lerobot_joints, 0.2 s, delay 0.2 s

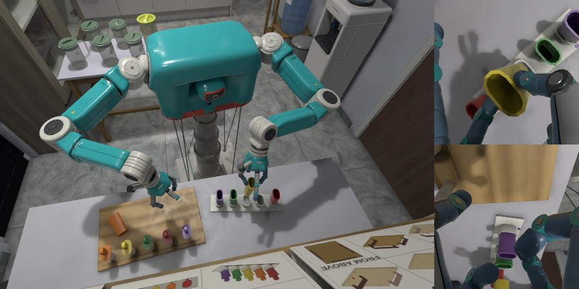R joints 61 65 -54 109 92 -80 -75, 449 -243 959, 5 26 -96, -63 76 18, 57, tips 0 -50 123, 19 0 91, 0 20 124, -19 0 91. L joints 72 34 -59 104 -120 84 -26, 498 47 974, 38 -20 -90, -29 -95 10, 21, tips 0 18 123, 76 0 122, 0 -16 122, -75 0 122. Torso joints 452. Base. Camera 810 -175 1732, -55 16 -82, 28 96 0
{"right_j1.pos": 60.6, "right_j2.pos": 65.5, "right_j3.pos": -53.6, "right_j4.pos": 109.2, "right_j5.pos": 91.7, "right_j6.pos": -79.8, "right_j7.pos": -74.6, "right_grip.pos": 45, "right_thumb_x.pos": 0.0, "right_thumb_y.pos": -49.9, "right_thumb_z.pos": 123.2, "right_index_x.pos": 19.4, "right_index_y.pos": 0.0, "right_index_z.pos": 91.3, "right_middle_x.pos": 0.0, "right_middle_y.pos": 20.2, "right_middle_z.pos": 123.5, "right_ring_x.pos": -19.4, "right_ring_y.pos": 0.0, "right_ring_z.pos": 91.3, "left_j1.pos": 72.1, "left_j2.pos": 34.1, "left_j3.pos": -59.4, "left_j4.pos": 103.8, "left_j5.pos": -120.2, "left_j6.pos": 84.5, "left_j7.pos": -26.4, "left_grip.pos": 17, "left_thumb_x.pos": 0.0, "left_thumb_y.pos": 18.0, "left_thumb_z.pos": 122.6, "left_index_x.pos": 75.7, "left_index_y.pos": 0.0, "left_index_z.pos": 122.0, "left_middle_x.pos": 0.0, "left_middle_y.pos": -16.4, "left_middle_z.pos": 122.5, "left_ring_x.pos": -75.1, "left_ring_y.pos": 0.0, "left_ring_z.pos": 122.1, "t1.pos": 452.3, "forward.pos": 0.0, "left.pos": 0.0, "turn_left.pos": 0.0}

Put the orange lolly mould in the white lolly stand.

{"right_j1.pos": 58.9, "right_j2.pos": 71.2, "right_j3.pos": -55.4, "right_j4.pos": 101.4, "right_j5.pos": 93.6, "right_j6.pos": -87.4, "right_j7.pos": -80.8, "right_grip.pos": 45, "right_thumb_x.pos": 0.0, "right_thumb_y.pos": -49.7, "right_thumb_z.pos": 123.2, "right_index_x.pos": 19.5, "right_index_y.pos": 0.0, "right_index_z.pos": 91.3, "right_middle_x.pos": 0.0, "right_middle_y.pos": 21.1, "right_middle_z.pos": 123.6, "right_ring_x.pos": -19.5, "right_ring_y.pos": 0.0, "right_ring_z.pos": 91.3, "left_j1.pos": 73.5, "left_j2.pos": 32.1, "left_j3.pos": -62.2, "left_j4.pos": 103.0, "left_j5.pos": -122.8, "left_j6.pos": 87.0, "left_j7.pos": -24.7, "left_grip.pos": 5, "left_thumb_x.pos": 0.0, "left_thumb_y.pos": 5.6, "left_thumb_z.pos": 116.8, "left_index_x.pos": 75.4, "left_index_y.pos": 0.0, "left_index_z.pos": 122.2, "left_middle_x.pos": 0.0, "left_middle_y.pos": 0.4, "left_middle_z.pos": 113.8, "left_ring_x.pos": -75.0, "left_ring_y.pos": 0.0, "left_ring_z.pos": 122.2, "t1.pos": 452.2, "forward.pos": 0.0, "left.pos": 0.0, "turn_left.pos": 0.0}
